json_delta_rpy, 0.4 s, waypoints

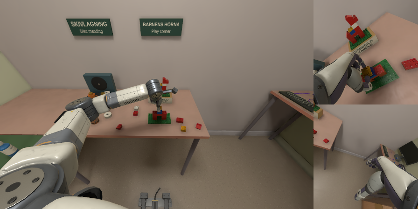R 401 -380 323, 0 0 -100, 100 0 0, 96, tips 15 -12 123, 21 106 124, 4 106 125, -13 107 122, -28 104 102. L 614 226 99, -4 -9 -100, -91 -40 7, 17, tips 16 -23 107, 18 -65 108, 6 -45 62, -10 -42 56, -22 -42 51. Base. Head 23 39. Camera 129 34 554, 71 31 -63, 40 -92 0

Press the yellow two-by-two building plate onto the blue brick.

{"right": {"position": {"x": -0.3, "y": 0.2, "z": 0.1}}, "left": {"position": {"x": 0.6, "y": -0.9, "z": -7.4}, "rotation": {"roll": 0.0, "pitch": -0.2, "yaw": 0.0}, "grip": 0.02, "thumb": {"thumb_x": -1.0, "thumb_y": -2.9, "thumb_z": -2.1}, "index": {"index_x": 1.2, "index_y": 6.8, "index_z": -3.0}, "middle": {"middle_x": 0.0, "middle_y": 0.8, "middle_z": 0.5}, "ring": {"ring_x": -0.5, "ring_y": 0.5, "ring_z": 0.6}, "little": {"little_x": 0.4, "little_y": 0.0, "little_z": -0.1}}, "base": {"forward": -0.1, "left": -0.1, "turn_left": 0.0}}
